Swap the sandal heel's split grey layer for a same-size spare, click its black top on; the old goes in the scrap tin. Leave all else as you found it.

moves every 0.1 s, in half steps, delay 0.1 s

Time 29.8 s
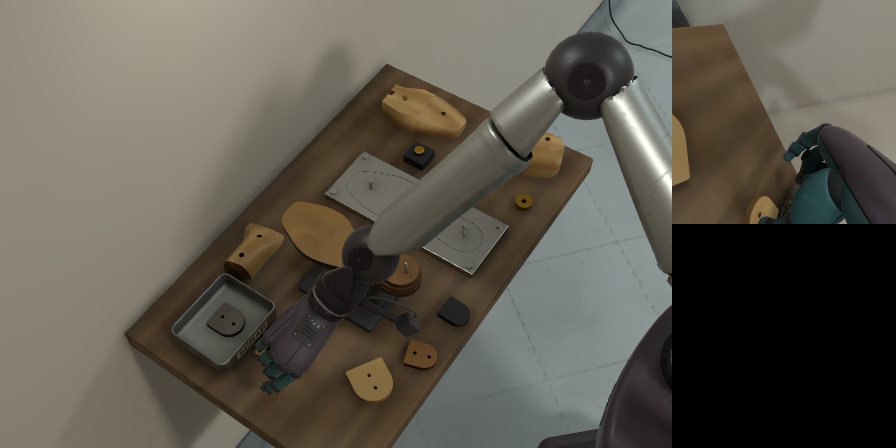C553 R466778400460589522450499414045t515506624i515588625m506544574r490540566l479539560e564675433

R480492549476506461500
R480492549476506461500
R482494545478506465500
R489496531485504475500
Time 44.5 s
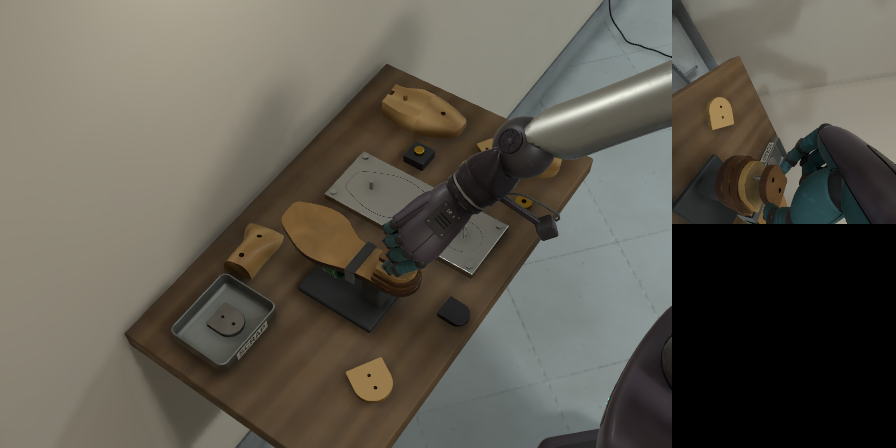C553 R509745422454582534441500420024t515519624i515570625m507545563r490542556l478542551e619650420

R502502498t502513498r500501500
R502504500
R500506500
R500506500
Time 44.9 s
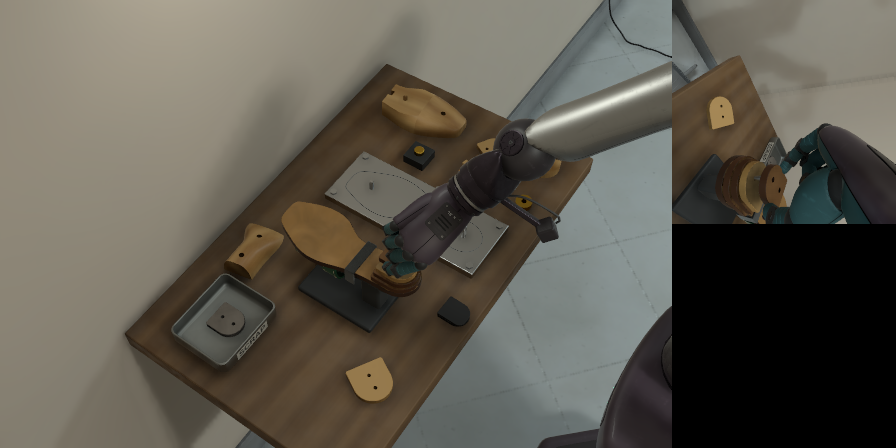C553 R509745422453581534441500420024t515519624i515570625m507545563r490543556l478542551e619650420

R502506500
hold
hold
hold
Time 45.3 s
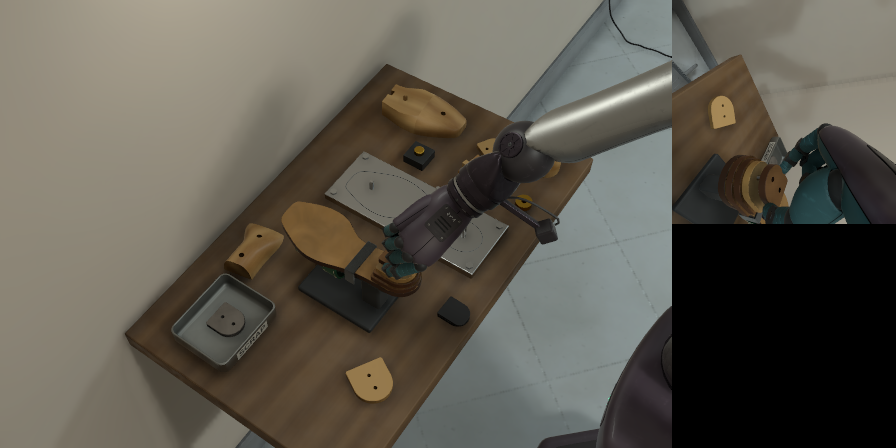C553 R509746422453581534441500420023t516519624i515570625m507545563r490543556l478542551e619651421

hold
R502504498
R502508498
R502512500
R502512500
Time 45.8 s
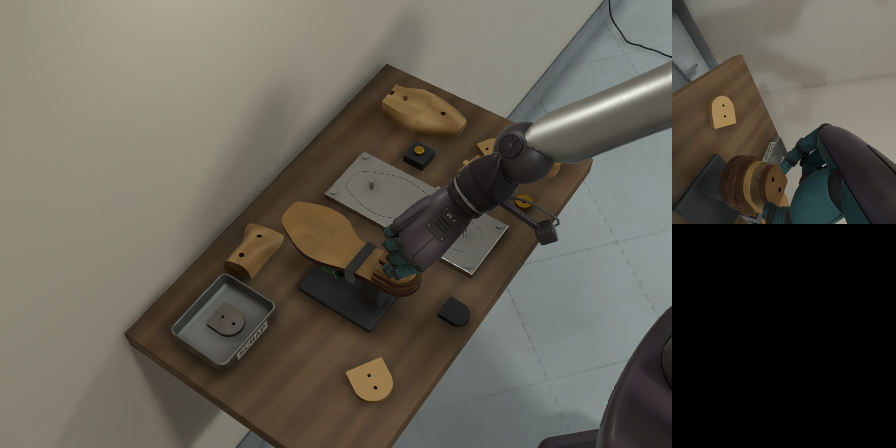C553 R509747422453581535441500420023t516519624i515570625m507545563r490543556l478542551e619651422

R502510500
R502508500
hold
hold
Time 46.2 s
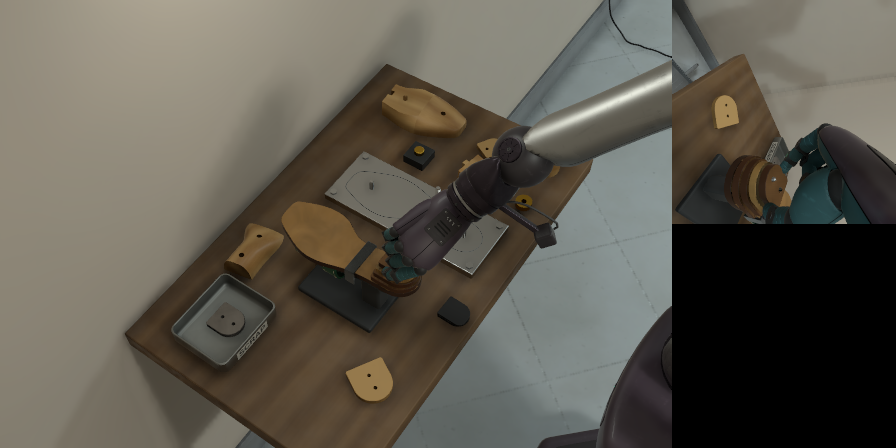C553 R509749422453581534441500420023t516519624i515570625m507545563r490543556l478542551e618653424

hold
hold
Rt500506499i500494499
R502498498t501500500i500499500
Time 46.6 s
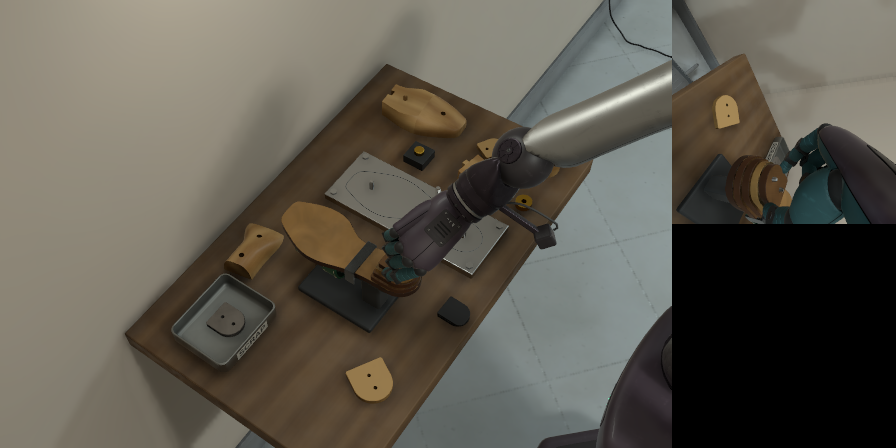C553 R509749422453581534441500420023t515519624i515570625m507545563r490543556l478542551e618653424

Rt500498500i500502500
R502494500t500496500i500504500
R502482500t500490500i501512500m500499503r500499502l500499501
R504468500t499490500i500513500m500499506r500499504l501497503
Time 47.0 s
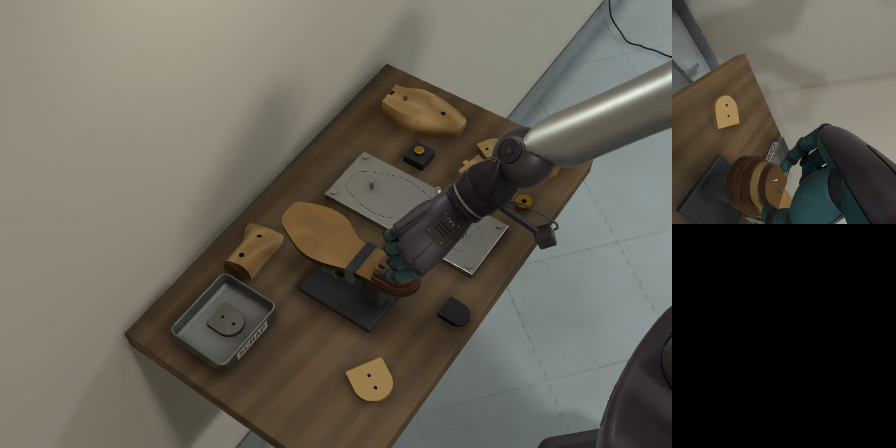C553 R509749422453581534441500420028t515516624i515573626m507545563r490543556l478542551e618653424

R518460499500502500500t500494500i500509500l500499504
R536462498t500499500m500500506r500499506l501498504
R566480501500502500500t500501500m500500506l501499506e558486449
R588504500498502500500r500499505
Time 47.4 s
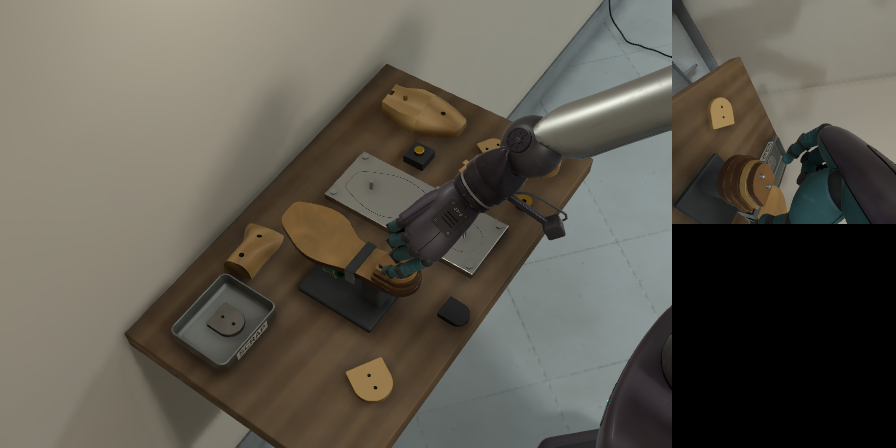C553 R512743422453581535440500420040t515509624i515584626m507544570r490541562l478540555e621650418

R594540502498504500500r500499503
R586574500500504500500r500500502
R566604501500504500500r500500501
R548622500500504500500
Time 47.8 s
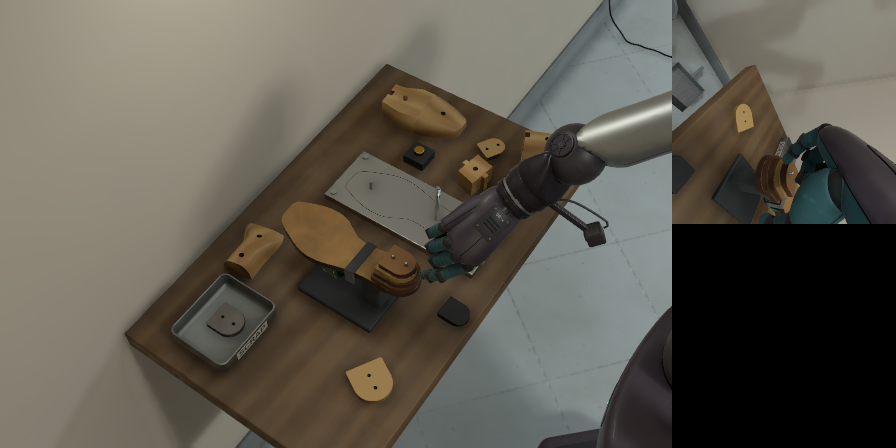C553 R526750423454581535438499421040t515509625i515584626m507544574r490540566l479539559e633652416

R530628497500504500500
R520624495500504498500
R512606493500504498500
R506580496
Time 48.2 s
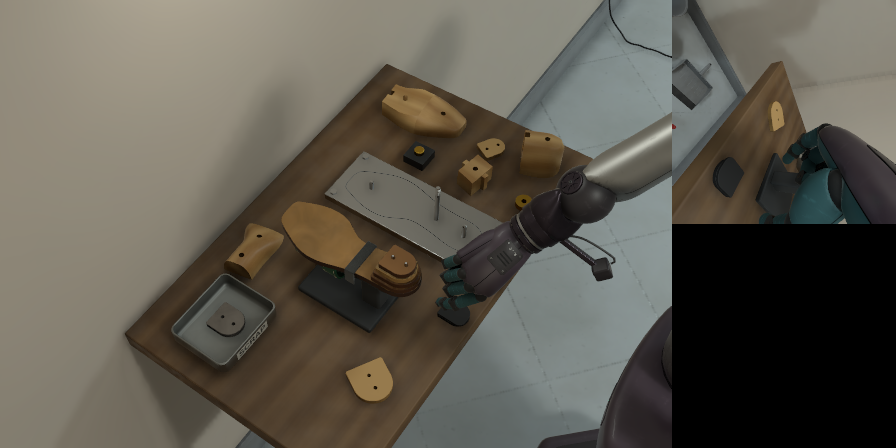C553 R531769423454581536437499423040t515509625i515584626m507544574r490540566l479539559e636667436

R504550496
hold
hold
hold
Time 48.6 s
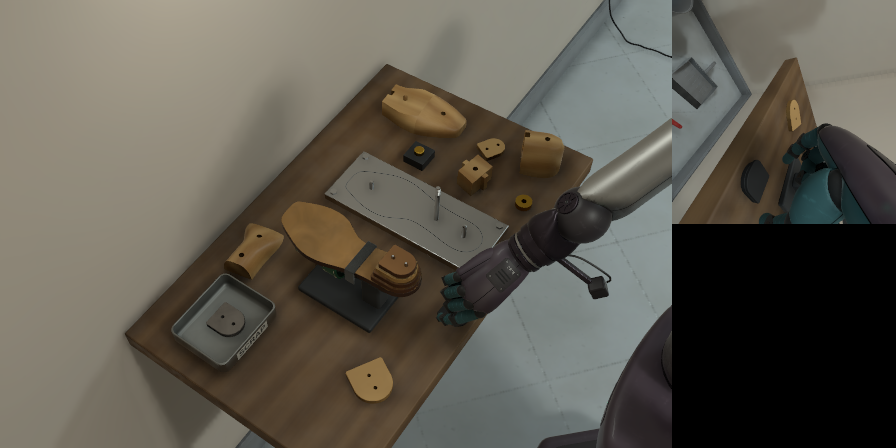C553 R531778423455581536436499423040t515509625i515584626m507544574r490540566l479539559e635678446

hold
R500516500500498500500t500504500i500496500
R498530502
R498540502500496500500t500504500i500496500
R500536500t500504500i500495500
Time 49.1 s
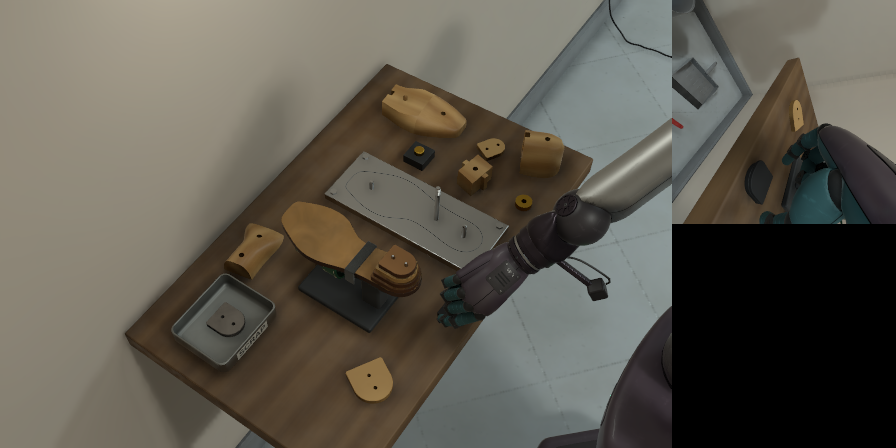C553 R531780423455582536436499423036t515512625i515581626m507544574r490540566l479539559e635680448

R500524498i500495500
R502512498t500503500i500495500
Rt500504500i500494500
Rt500504500i500494500
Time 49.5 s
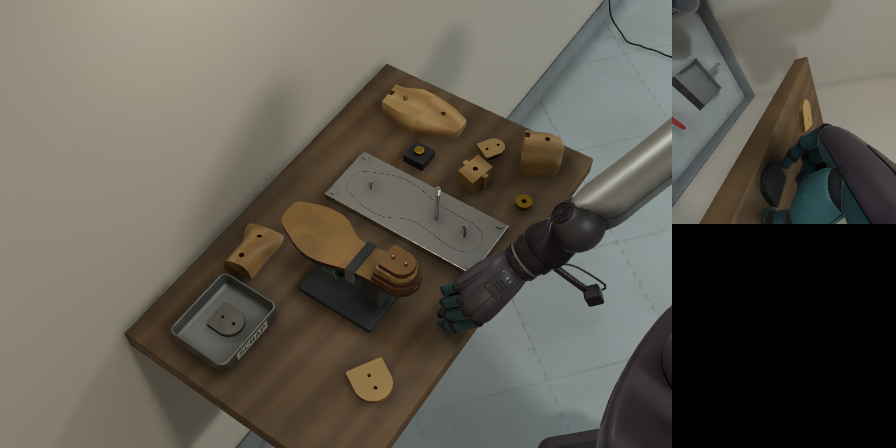C553 R531784423454582536437499422030t515515625i515576626m507544574r490540566l479539559e634685452

Rt500504500i500494500
Rt500504500i500494500
Rt500505500i500494500
R500500500t500504499i500495499
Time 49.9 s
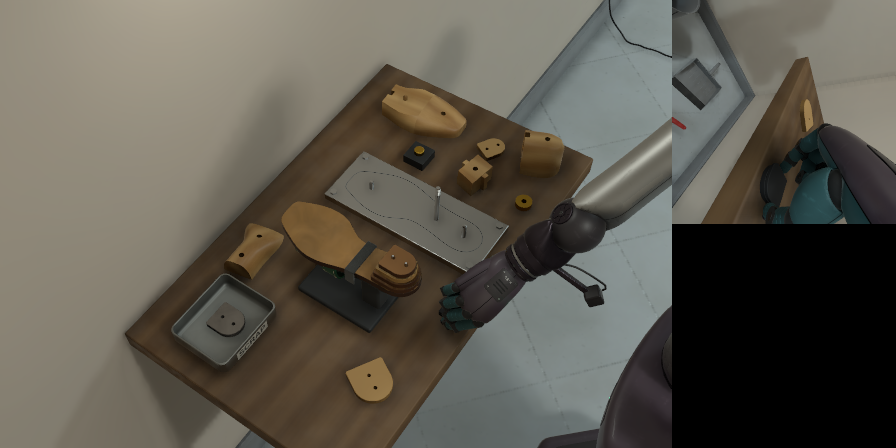C553 R531785423454582536437499422023t515519625i515570626m507544574r490540566l479539559e634685452

R500502500t501513497i502487496m500500498r500500498l500501498
Rt501521495i503479493m500500497r500500497l501500497
Rt502524494i504478492
Rt502524494i503478493m500500497r500500497l501500497
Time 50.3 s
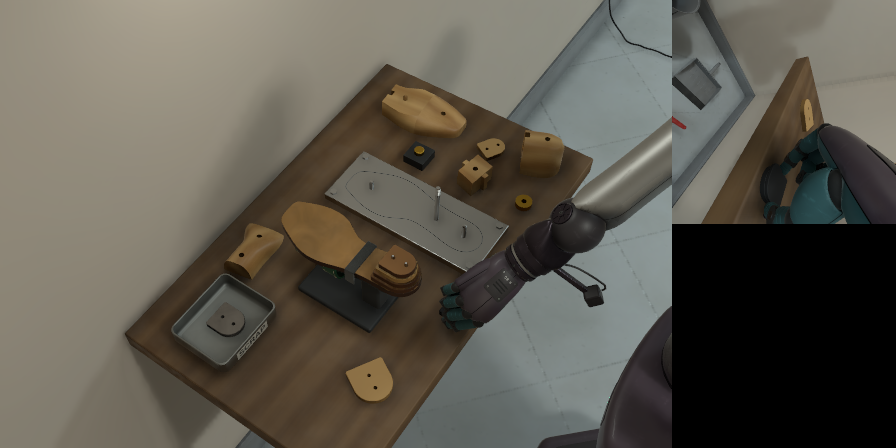C553 R531785423454582536437499422021t515520624i515567625m507544572r490540564l479539557e634685452

Rm500500497r500500497
Rt503524494m500500497l500500498
Rm500500497r500500497l500500498
hold
R500498498m500500497r500501497l500501498
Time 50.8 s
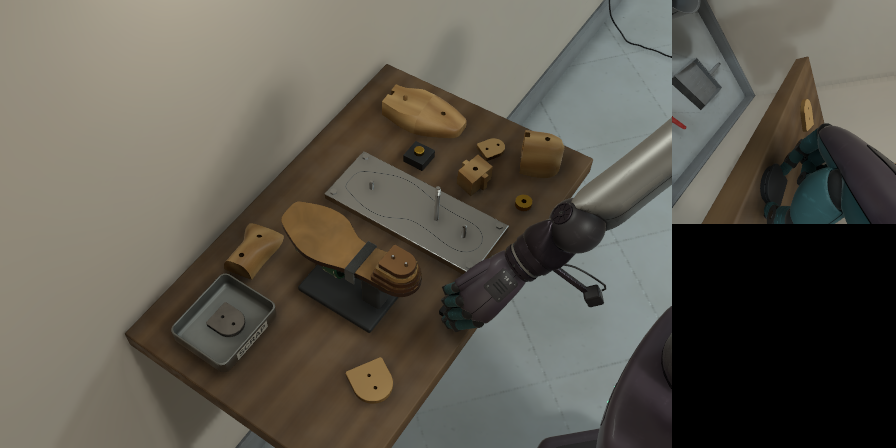C553 R531785423454582536437499422020t514520624i515567625m507544567r490540560l479539554e634685452

R502482498
R504458496m500500497r500501498l500501498
R508422496
R510392494500498500500
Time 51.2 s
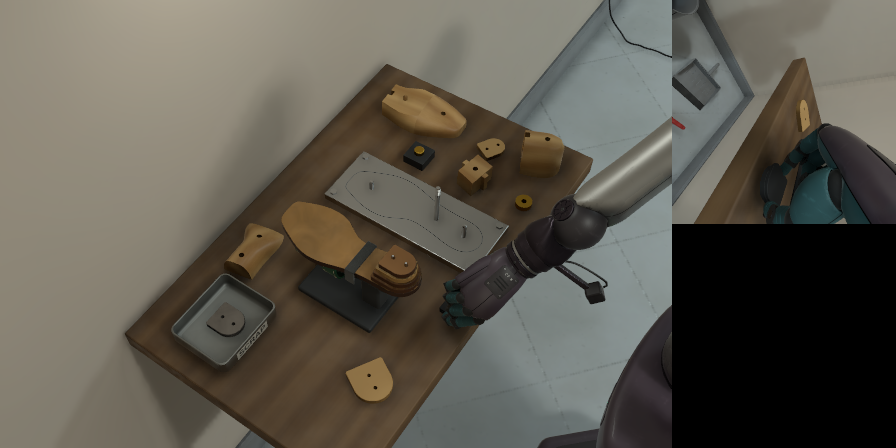C553 R531781423454582536437499422020t515520624i515567625m507544564r490541557l478540552e634683450

R508372492m500501499r500501499l500501499
R501362488500496500500
R487362489
R469366489500496500500r499501499
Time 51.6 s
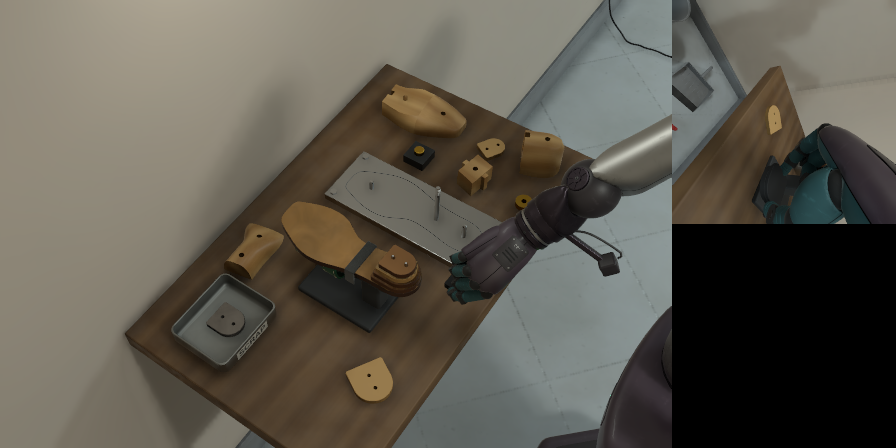C553 R532761422454581535438499421021t515520624i515567625m507545563r490542556l478541551e638664432

R440388495
R414416498498496500500
R400452503
R402482506500496502500
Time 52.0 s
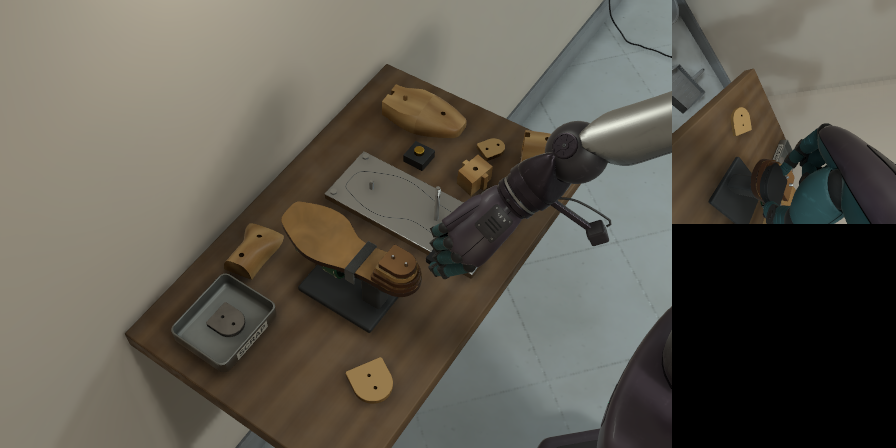C553 R523744421454582534440499420021t515520624i515567625m507545563r490543556l478541550e635652416

R422500506
R444506505
R468506503
hold
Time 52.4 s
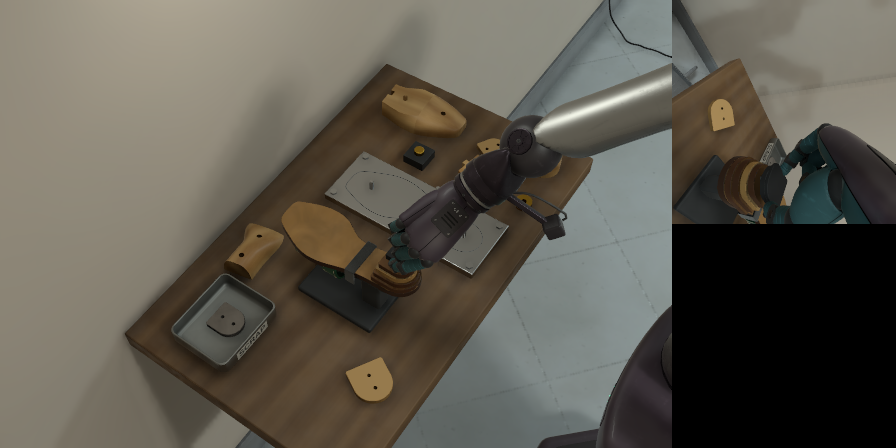C553 R510744422453582534441499419021t515520624i515567625m507545563r490543556l478541550e622651421

R496500500500500500500
hold
hold
hold
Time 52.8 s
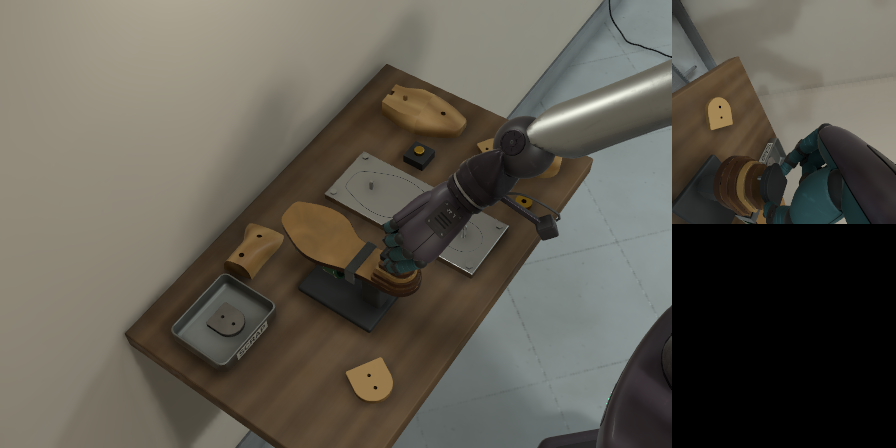C553 R509744422453582534441499419021t515520624i515567625m507545563r490543556l478541550e620652422

R502502500
R500504500t501524494
R500504500500498500500
R500504500
R502504500
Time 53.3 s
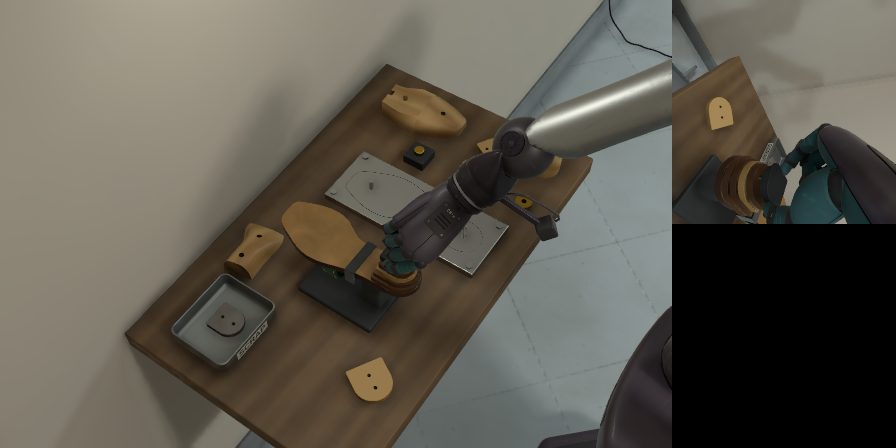C553 R509745422453582534441499419021t515521624i515567625m507545563r490543556l478541550e620652423

R502506500
R502506500
R502506500
R502506500
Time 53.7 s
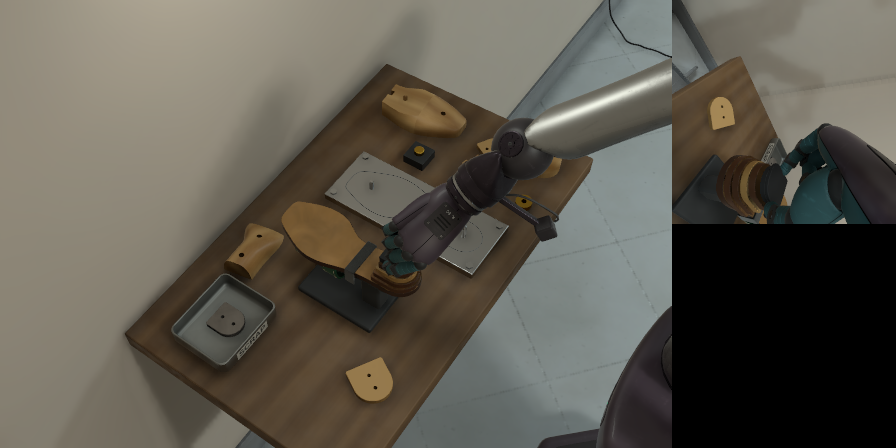C553 R509746422453582533441499419021t515521624i515567625m507545563r490543556l478541550e620653424

R502508498
R502508500
R502508500
R502506500
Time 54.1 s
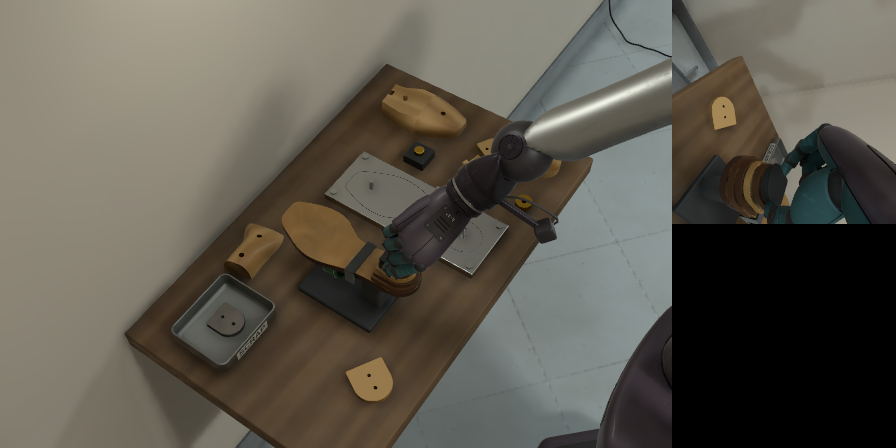C553 R509747422453582533441499419021t514521624i515568625m507545563r490543556l478541550e620653425

hold
R502498500
R502494500
R502492500
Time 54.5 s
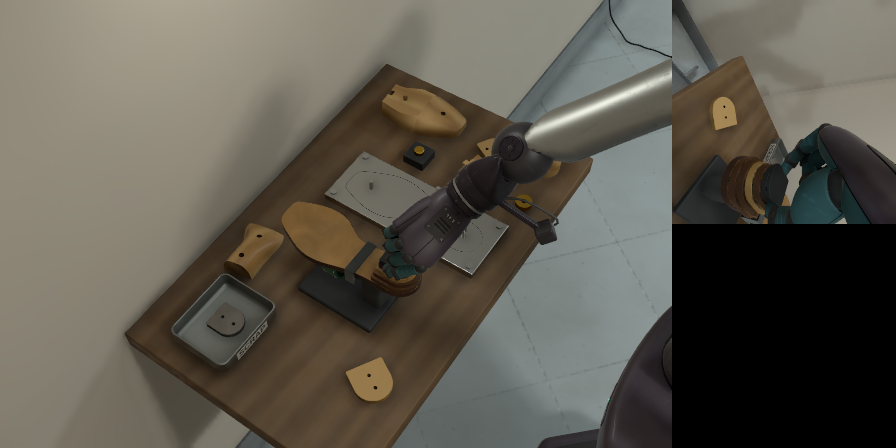C553 R509747422453582533441499419021t514521624i515568625m507545563r490543556l478541550e620653425

R502492500
R502492500
hold
hold
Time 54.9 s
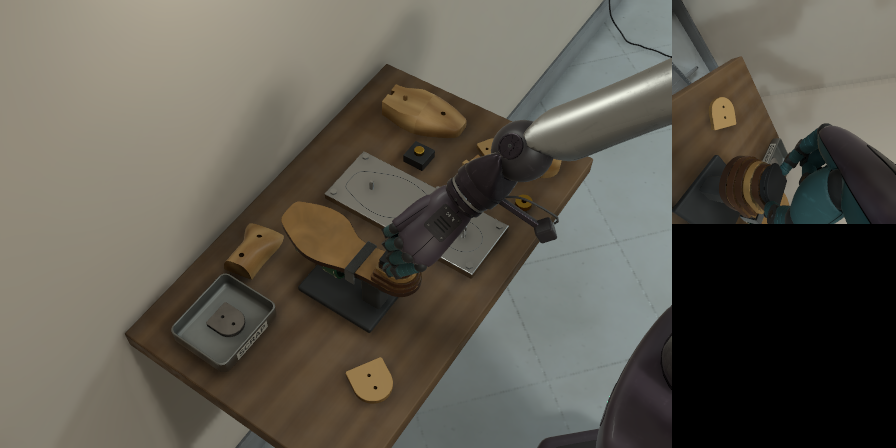C553 R509747422453582533441499419021t515521624i515568625m507545563r490543556l478541550e620653424

hold
R502496500
hold
Rt503517495i503481493
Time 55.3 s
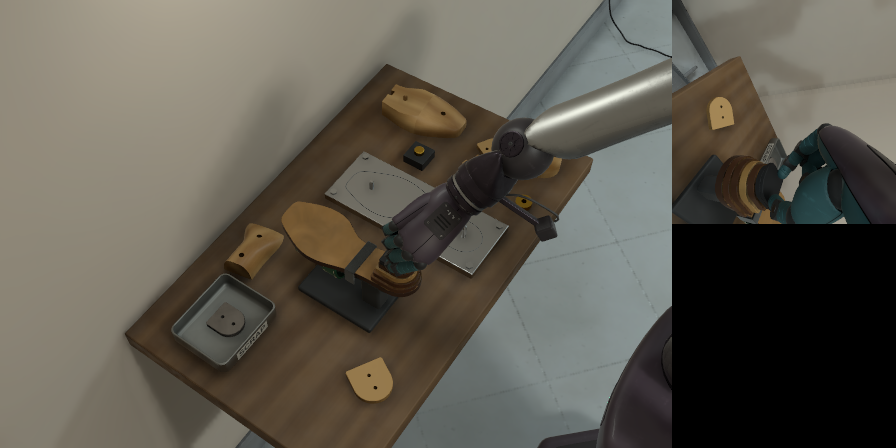C553 R509745422453582533441499419011t513528623i515563624m507545563r490543556l478541550e620652424

R502498500t503518495i503480493r500500501l500500501
R502492500t504519494i504479492
R502488500t504520494i504478492
R502486500498500500500t503521493i504477491
R504488500t503522492i504476490
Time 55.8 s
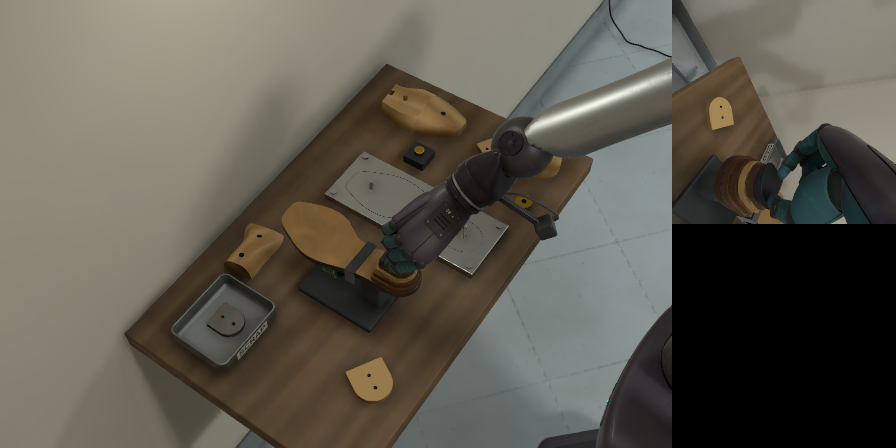C553 R509745422453582533442499419010t515528623i516562625m507545563r490542557l478542551e620652423

hold
R504500500t502515495i501486494r500501499
R502504500i495490496
R502506498t500493505i492513506m499499511r500498509l501497508
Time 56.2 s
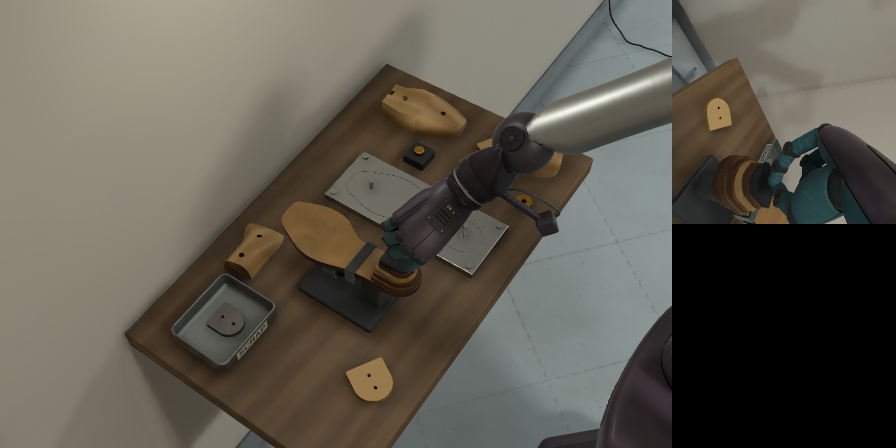C553 R509743422453582533442499419000t515541620i524546620m507545563r490543557l478542551e621652422

R502506498t502495504i495508504
R502506498t501497503i494506503
R500508498t501503501i498501502
R500510500t500505500i500499501
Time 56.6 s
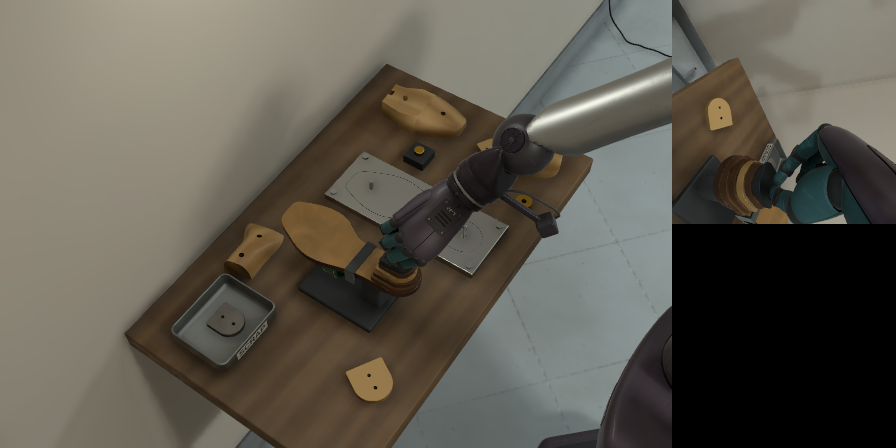C553 R509744422453582533441498419000t515537624i517554624m506544573r490541565l478538559e621652423

R500512500t500505500i500498501
R502516500t501506498i501496499
R502518500t502517494i503485494m500500498r500500498l501501498
Rt504527488i505475488m500500497r500500497
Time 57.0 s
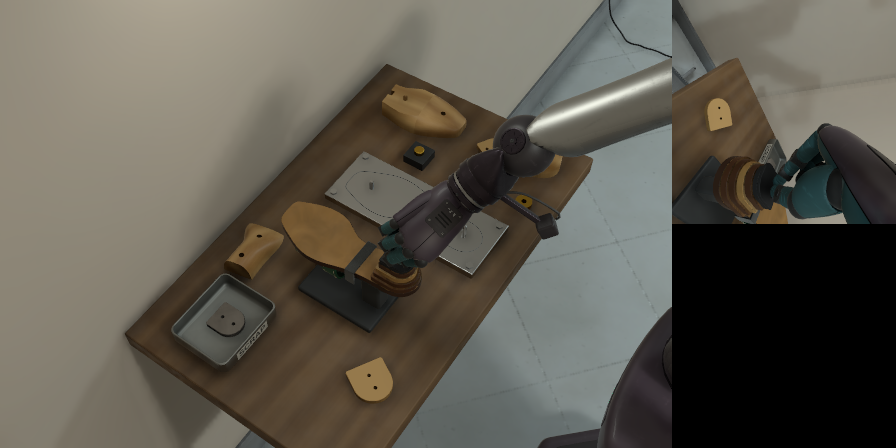C553 R509744422452582533441498419000t514539625i517551625m506544574r490541565l478539559e621653424

Rt504529487i505473486l501501497
R504516500t504527487i504473485m500500497r500500497l501500497
R502508502i505474486m500500497r500500497l501500498
R502506502t506527487m500500497l500500498
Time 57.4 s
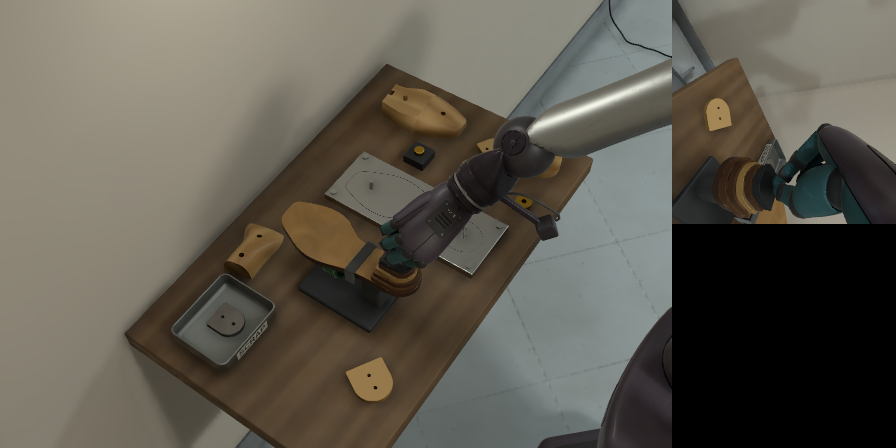C553 R509744422452581533441498419000t512543624i517550625m506544571r490541562l479539556e621653424

R502502502m500500497r500501497l500500498
Rm500500497l500500498
Rm500500497r500501497l500501498
Rm501500497r500501497l500501498
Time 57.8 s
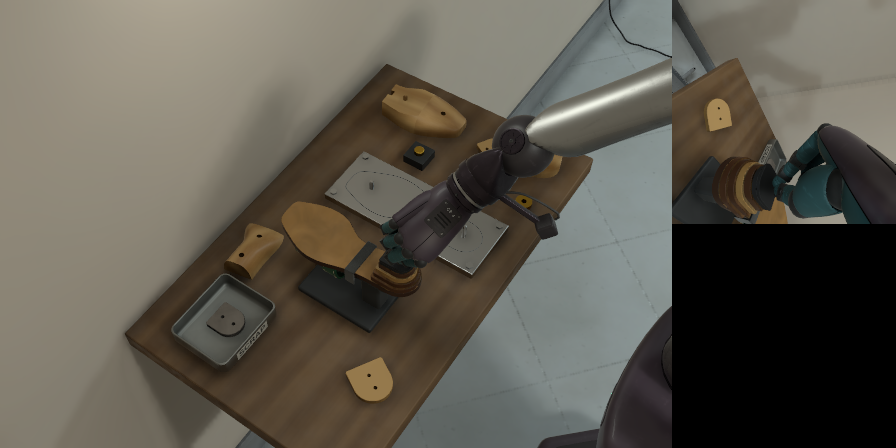C553 R509744422452582532442498419000t512543624i517550625m506544567r490541559l479539554e621653424

Rm501500497
Rm500501498r500501498l500501499
Rr500501499l500501499
Rt506526488i505474486
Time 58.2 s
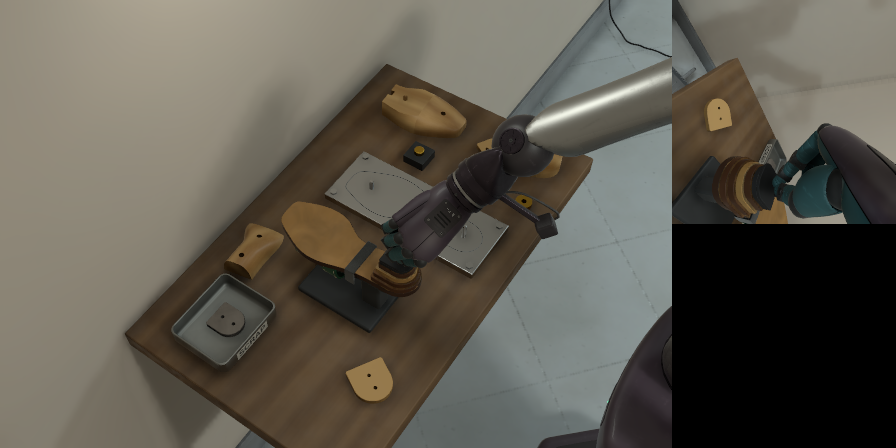C553 R509744422453582532442498419000t512543624i517550625m506545563r490543556l478541551e621652423

Rt505512495i502488494m500500502r500500502l500500501
R502502502t503482502i498517502m500500506r500499504l500499503
R502500502t503464502i498535502m500499510r500498508l501498507
R502498502t503467501i498538500r500498507
R502486498t501474499i500535498
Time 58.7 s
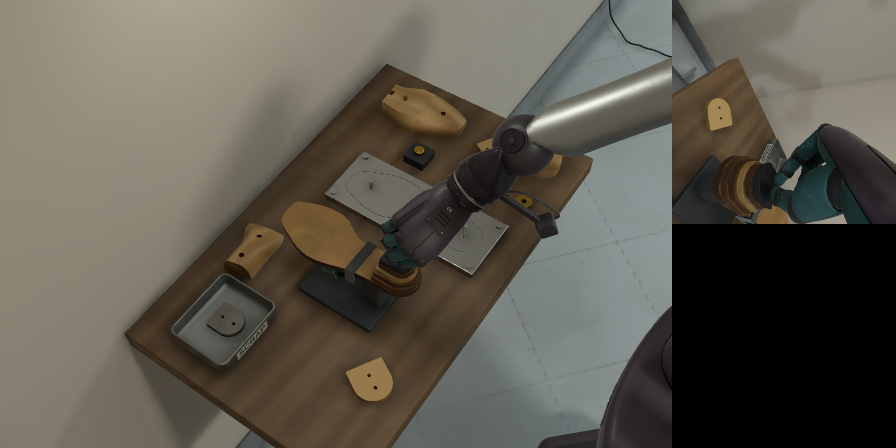C553 R509744422453582533441498419007t514530625i516560626m506544569r490542560l478540554e621652423

R506468496i500514497m500500502r500500502l500500502e509482468
R520448491i500503499r500500502l500500502e527474441
R537434482i500498501
R557426473e574482419
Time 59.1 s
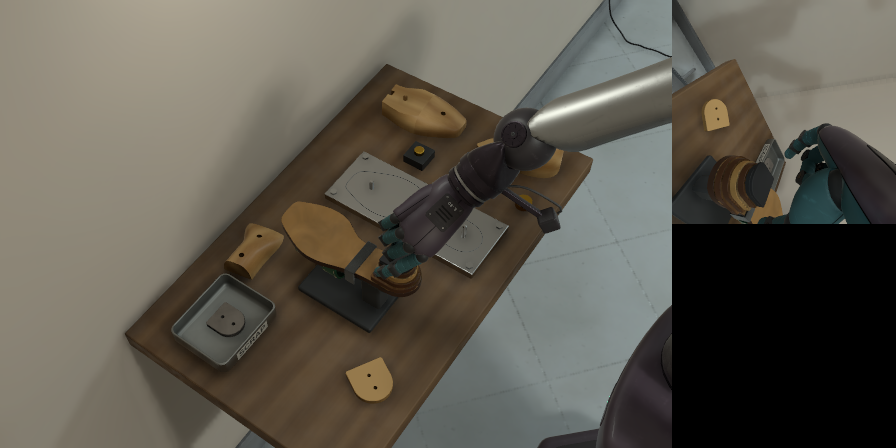C553 R510740422453582532442498419048t515505624i515592624m506544574r490541565l478539559e622650419

R569424467e597498429
R571432467i500499500e604512449
R565440471e596522464
R547458478e571520477
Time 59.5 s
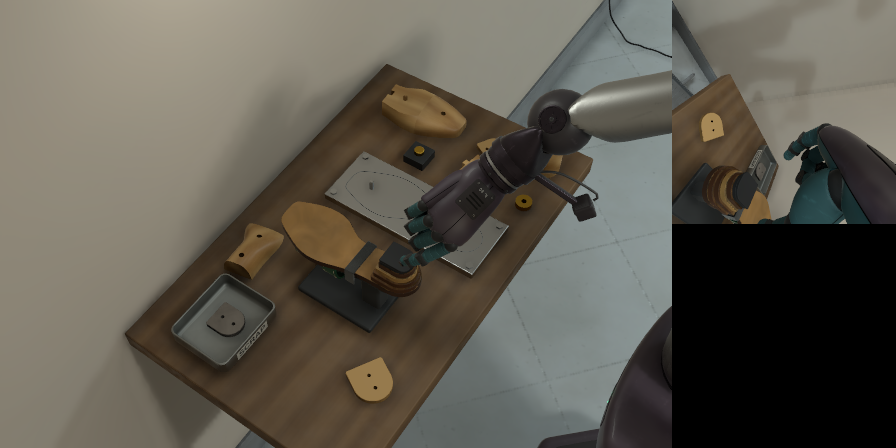C553 R519729417453582533442498419048t515504624i515590626m506544574r490540566l478539560e635649408

R528476489
hold
hold
hold
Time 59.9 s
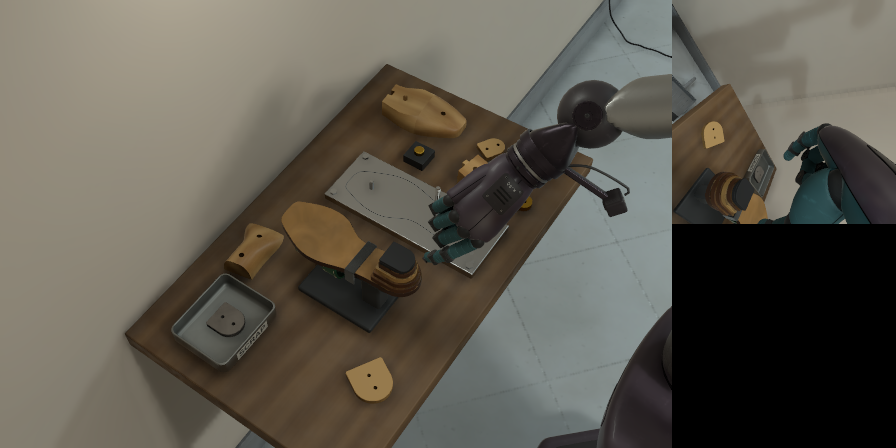C553 R525724415453582533442499419048t515504624i515589625m506544574r490540566l478539560e644651405

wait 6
R500500498
hold
hold
hold
hold
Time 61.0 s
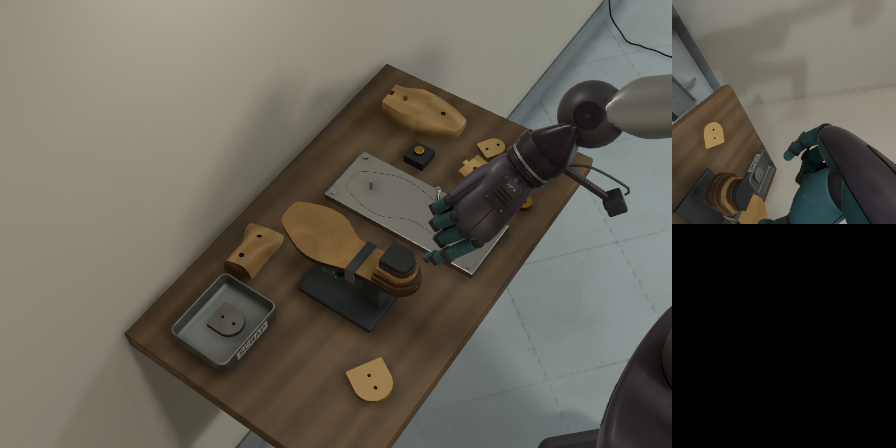C553 R525724415453582533442499419048t515504624i515589625m506544574r490540566l478539560e644651405

hold
hold
hold
hold
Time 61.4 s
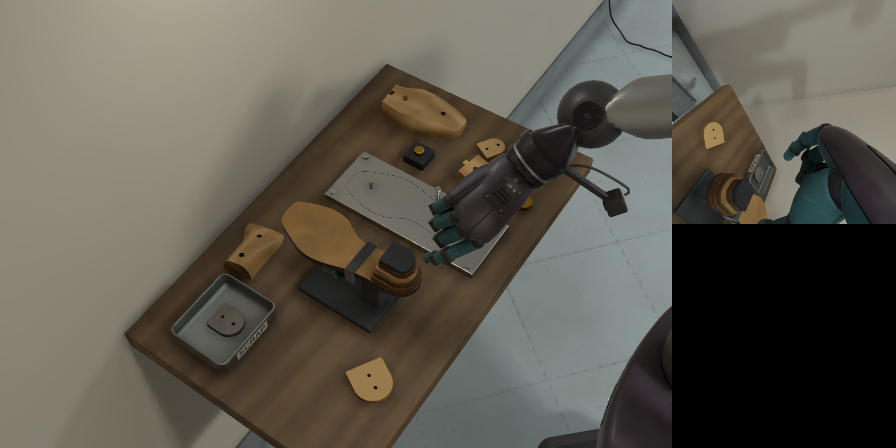C553 R525724415453582533442499419048t515504624i515589625m506544574r490540566l479539560e644651405

hold
hold
hold
hold
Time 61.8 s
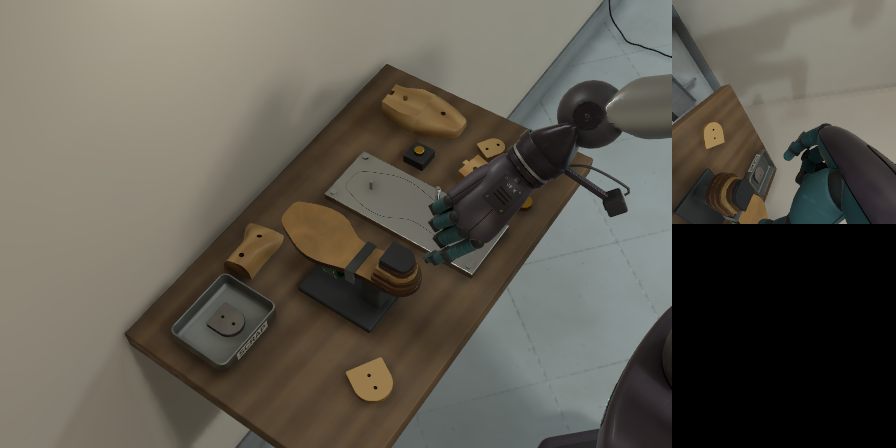C553 R525724415453582533442499419048t515504624i515589625m506544574r490540566l478539560e644651405

done
